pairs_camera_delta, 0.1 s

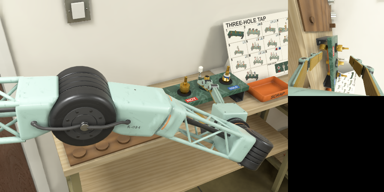R 211 15 1073, -22 -37 90, 7 -93 -37, 120. Camera 720, 1 -82 -57

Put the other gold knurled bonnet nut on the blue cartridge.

position x=-4 y=+14 z=-8 rotation rx=-3.2 ry=-6.2 rz=+12.4 grip=-33
